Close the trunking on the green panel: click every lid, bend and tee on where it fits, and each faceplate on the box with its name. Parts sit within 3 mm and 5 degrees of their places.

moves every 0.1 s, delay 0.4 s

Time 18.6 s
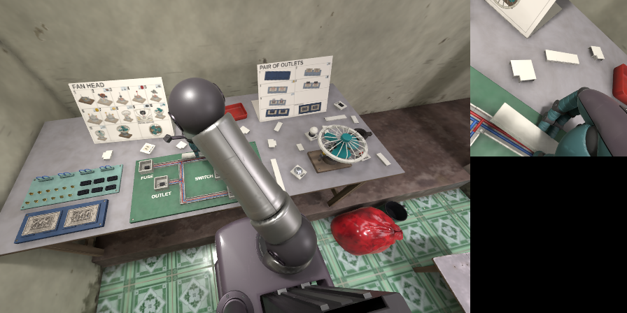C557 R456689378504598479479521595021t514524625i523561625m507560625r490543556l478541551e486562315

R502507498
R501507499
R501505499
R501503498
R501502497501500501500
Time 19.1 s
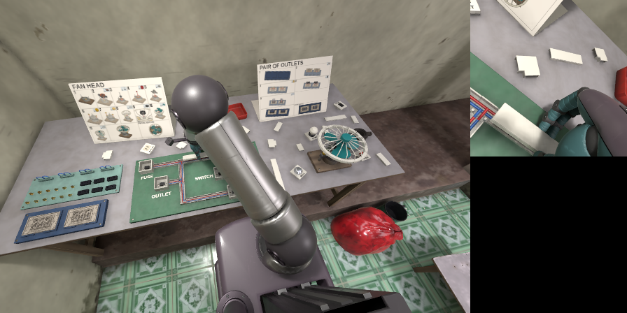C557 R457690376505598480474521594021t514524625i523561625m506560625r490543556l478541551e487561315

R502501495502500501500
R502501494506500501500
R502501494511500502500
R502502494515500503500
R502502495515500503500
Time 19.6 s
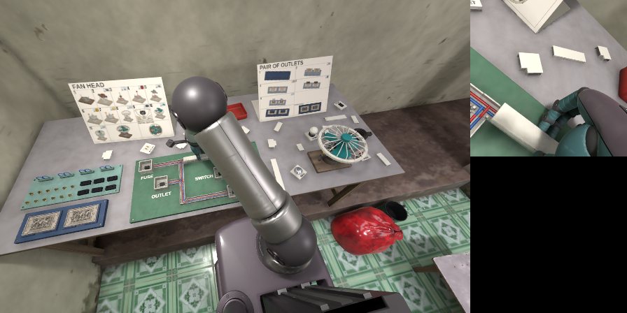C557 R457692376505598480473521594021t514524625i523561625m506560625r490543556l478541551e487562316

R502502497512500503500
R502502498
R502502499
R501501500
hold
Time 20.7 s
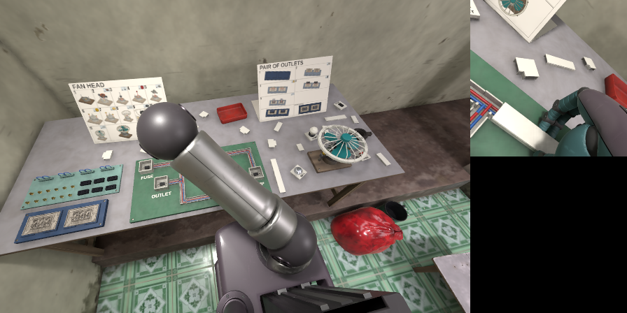C557 R457693375500600500473501596021t514524625i523561625m506560625r490543556l478541551e474566304

R501518499
R501518499500499499500t509556467m498474485
R502516499
R502510498
R502503498
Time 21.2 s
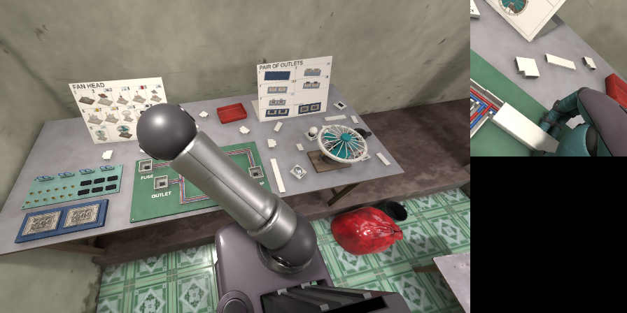C557 R457694376500600500473500596019t514525625i522560624m506559624r490543556l478542551e473567305

R502498498
R502495498
R502495499500500500500
hold
hold
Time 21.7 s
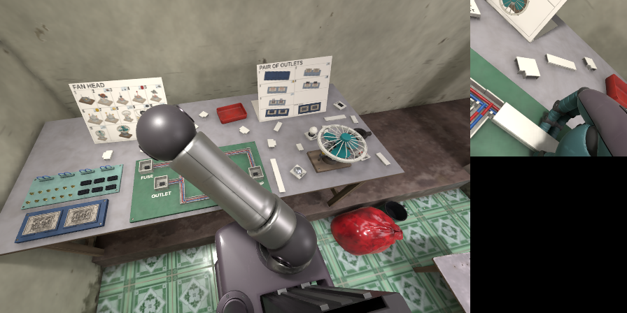C557 R457695376500600500473500596019t514524625i522559624m506558624r490543556l478542551e473568305

R501496499
Ri496474487m498473484
hold
R501497499t503532489i498486495m499485493
R501498499t499500500i499500500m501500500
R501499499t500498500i499502500m500502500
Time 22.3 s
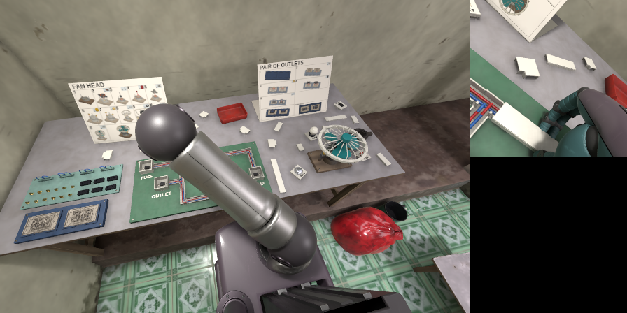C557 R458694375501600500473500596019t514525625i523560624m507559625r490543556l478542551e474567303

Rt500497500i499504500m500504500
Rt500493499i500511500m499511500r500499502l500499501
R501499499t500494499i499514500m499515500r500497504l501497503
R501494499t500498499i500508500m500510500r500499505l501498505
R501485499t500502500m500504500r500499503
R497476509500497500500t500503500r500500502
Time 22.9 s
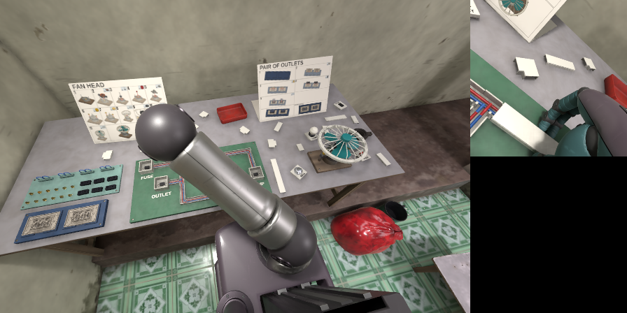C557 R458694375501600500473500596025t515521625i523562625m507561625r490543556l478542551e473567304

R491471527500491500500t500503500m500499500r500500502l500501503
R484473547500484500500r500500502
R480479561500479500500r500500502l500500503
R477485569500475501500i501500500r500500502
R476488572500473501500r500500502
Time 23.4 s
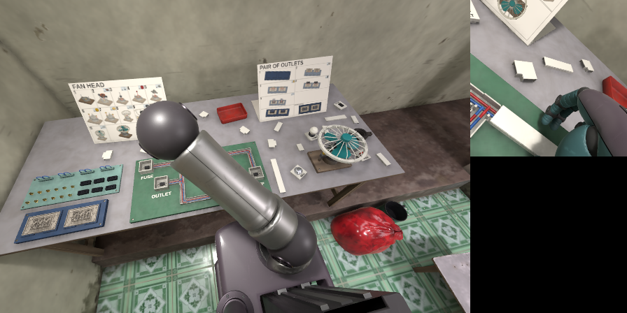C557 R457690375501600500472500596040t515518624i523573625m506574625r490541561l478539556e476564303

R476489574500472502500r500500502l501500501
R477489574501473502500
R481490567501478503500r500499501
R487492552501484502500r500499501
R493496533500490502500
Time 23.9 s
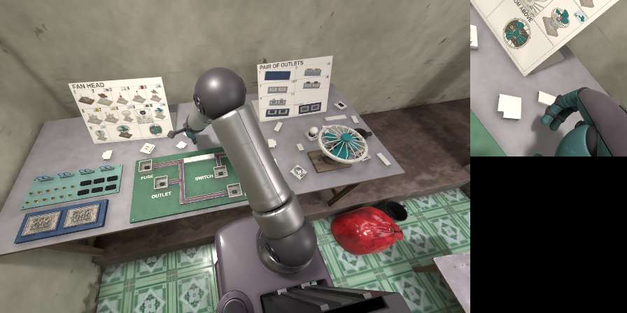C557 R448683397502600499446502584038t515520624i524573625m506573625r490541564l478539559e499565328

R497498517
hold
hold
hold
hold
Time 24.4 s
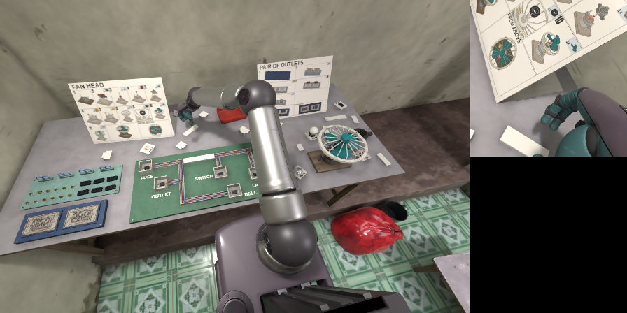C557 R440680421501600500424501565038t515520624i524573625m506573625r490540566l479539560e517587349

R500507498
R500516497
R501529497501501500500
R501538497
R501539498
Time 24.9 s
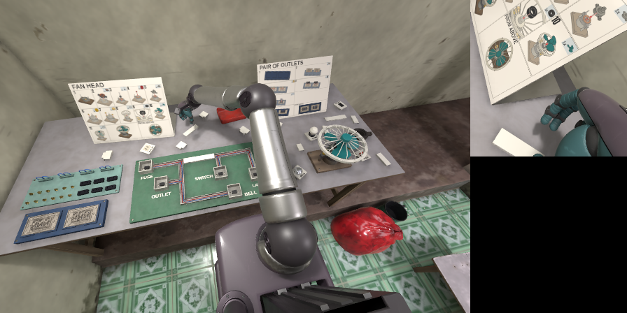C557 R440680424500600500423500564038t515520624i524573625m506573625r490540566l479539560e518590351

R501535499t500504500i500496500m500495500
R501526499
R501518498t500504500i500496500m500495500
R501509499t500504500i500496500m500495500
Ri500496500m500495500
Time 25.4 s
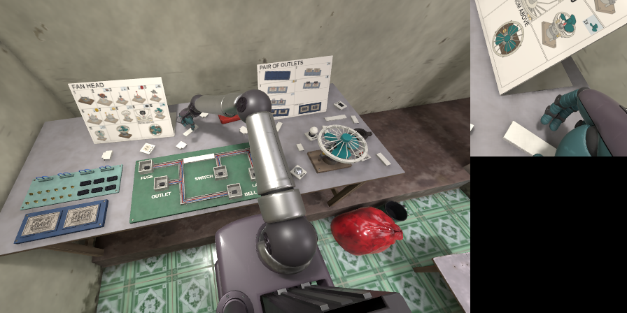C557 R439693423500600500423500564038t515520624i524573625m506573625r490540566l479539560e516596352

Rt500504500i500496500m500495500
Rt500504500i500496500m500495500
Rt500499500i500496500m499500500
Ri500496500m500501500
Rt500505499i499499500m500497499
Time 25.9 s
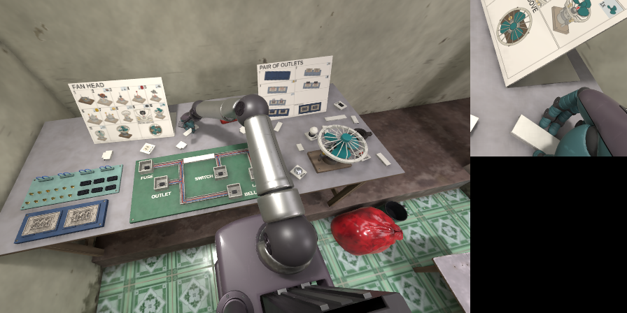C557 R439699423500600500423500564026t515524624i524566625m506565625r490540566l479539560e515600353

Rt501514497i499496499m500493498r500500498l500500498
Rt502522494i498493497m500490496r500500497
Rt502524493i499491497m499490496l501500497
R502496499t501520494i499492497r500500497
R502488499t501518496i499493498m499492497r500500497l501500497
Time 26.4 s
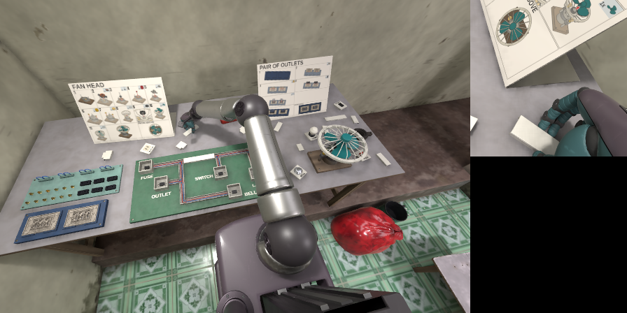C557 R439699423500600500423500564024t515524624i524563625m506563625r490540566l479539560e515601353

R510477494500498501500t501516496i499494498m500492497r500500497
R524468485501494502500t501515496r500500497l500500498e535471498
R542469474501490502500t501514496m500493497r500500497l500500498e559469498
R556475465502485503500t501514497i499494499l500500498
R564482460502481504500t500513497i499495499r499501498l500501498
R567486457502479505500
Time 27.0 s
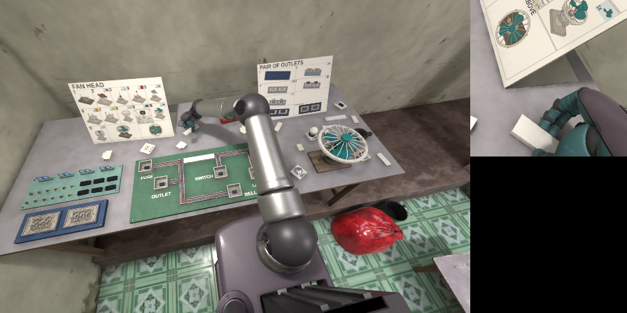C557 R440696423500600500423500564021t515526624i524563625m506562625r491540561l479539555e516598353

R568488457502477505500l500501499
R569489457502476505500r500501499l500501499
R569489457502476506500
R569489457501476506500
R569490457501476506500r500502499
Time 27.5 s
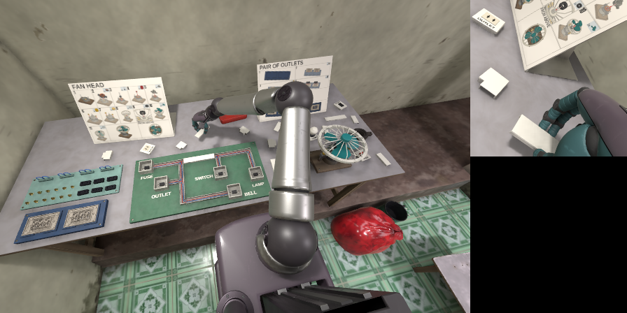C557 R461687410496600502412495547022t515526624i523563625m506562625r490540558l479540552e546589351

R569490458500476506500
R569491458500476506500
R569492457499477505500
R567498458499479505500
R562508462499482504500e535525460
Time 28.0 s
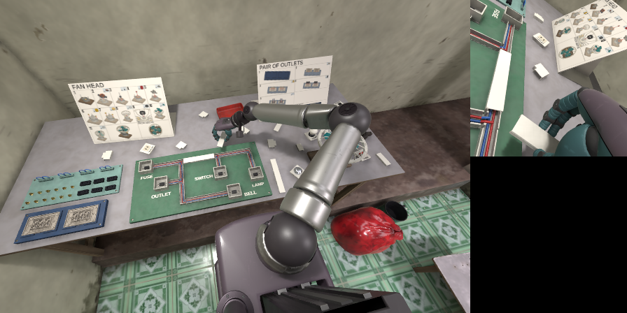C557 R488683393488599503402488516022t515526624i523563625m506562625r490542556l478541552e583598339

R548517470499487503500
R529524481499492502500
R514522490
R504515496
hold
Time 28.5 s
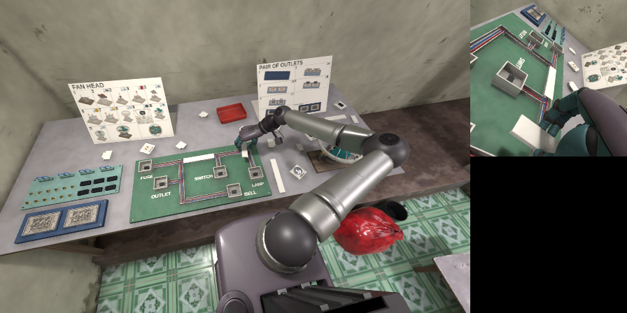C557 R515681377481598498403481487022t515526624i523563625m506562625r490543556l478541551e604608321

hold
hold
hold
R500499499
R500500498t500515497i500494498m500492497
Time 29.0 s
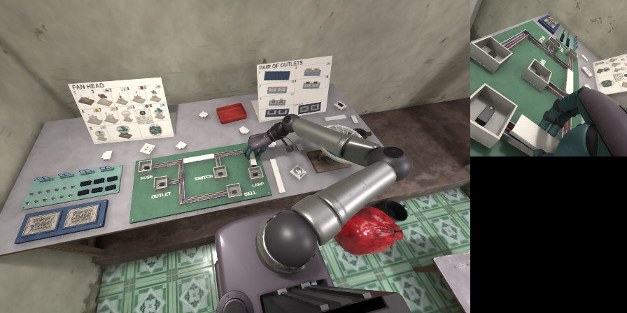C557 R522689372479598496404479480022t515526624i523563625m506562625r490543556l478541551e608615317

R500502496501499500500t501520494i499491497m500490496
R501506495502497500500t501521494m500489496
R501507495t501523493i499490497m499488495
R500507496
R499505497
hold
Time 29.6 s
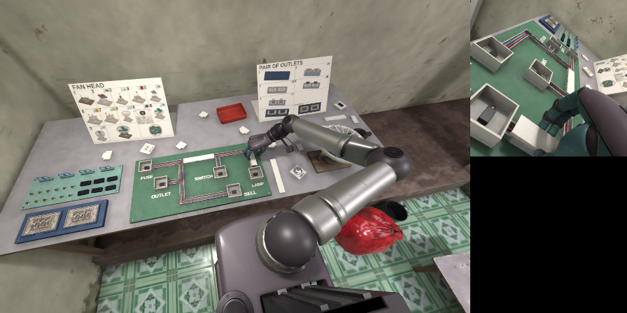C557 R522689372479598496404479479021t515526624i524563625m507562625r490543556l478541551e608615317

R497501498
R495500498501500498500
R494501497502500492500t503522494
R494501497503500486500
R495503497503500484500
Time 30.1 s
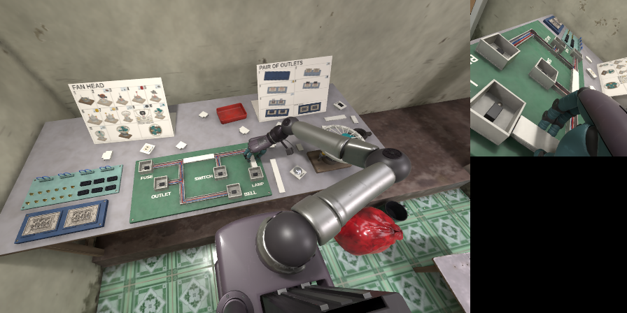C557 R522692371479598497405479477021t514526624i524563625m506563626r490543556l478541551e608616316

R496503498503500486500
R498504498502500491500
R500503498502500495500
hold
hold
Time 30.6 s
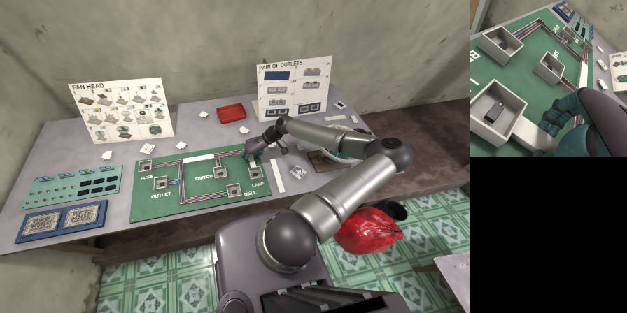C557 R521693370493600500403493477021t515526625i524562625m506562625r490543556l478541551e605609320

hold
R500502499t503529490i498488496m500486494
R500503499t506544479i496480492m499478489r500500501
R500507499t508553469i495474488m498473484
R500511499t508553468
R500515499t508553468i496473488m497472484r499500499
R500518499t508553467
